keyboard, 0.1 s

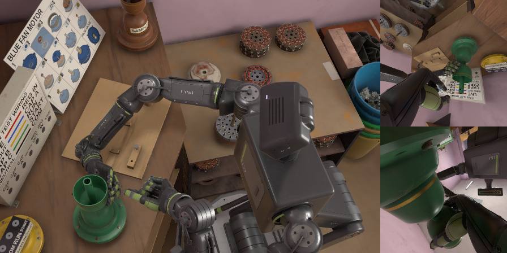R -247 1229 479, -23 -51 -83, 97 -4 -24, 88, tips 14 -8 124, 22 93 126, 4 96 125, -12 96 121, -28 90 109. L -126 1088 438, -95 5 30, -20 -85 -49, 3, tips 15 -34 124, 16 -60 126, 6 -44 74, -10 -40 66, -21 -39 60. Base. Camera 1433, 2 86 51, 100 -3 0

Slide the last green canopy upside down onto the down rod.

R> f2 x15
